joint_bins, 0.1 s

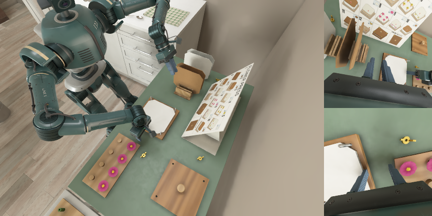R joints 95 39 -114 92 -87 69 -125, 490 -200 876, 0 0 -100, -5 -100 0, 58. L joints 103 45 -97 117 68 -66 78, 510 117 1050, 56 -20 -80, -6 -98 20, 21. Torso joints 404. Base. Camera 739 -449 1680, -25 46 -85, 89 46 -1

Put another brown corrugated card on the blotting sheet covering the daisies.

128 128 128 128 128 128 128 135 132 129 124 120 130 124 114 48 128 128 128 128
